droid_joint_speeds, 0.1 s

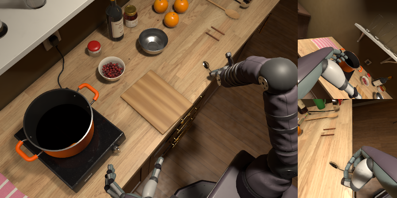R joints -29 31 -61 131 16 -10 83, 481 -463 14, 66 19 -72, -19 -89 -40, 0, tips 18 32 121, 18 46 123, 7 35 71, -9 34 63, -22 33 57. L joints 22 -51 30 138 20 23 65, 405 174 406, 64 -67 -38, -66 -73 16, 114, tips 15 24 137, 21 -109 141, 4 -109 141, -13 -110 136, -28 -111 118. Torso joints 535. Camera 272 324 1190, 26 -37 -89, -78 -63 3

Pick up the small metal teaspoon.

[0.02, 0.00, 0.02, -0.01, -0.01, 0.00, 0.00, 1.00, 0.000, 0.000, 0.000, 0.000, 0.000, 0.000, 0.000, 0.000, 0.000, 0.000, 0.000, 0.000, 0.000, 0.000, 0.000, 0.00, 0.00, 0.00, 0.00, 0.00, 0.00, 0.00, 0.00, 0.000, 0.000, 0.000, 0.000, 0.000, 0.000, 0.000, 0.000, 0.000, 0.000, 0.000, 0.000, 0.000, 0.000, 0.000, 0.000]
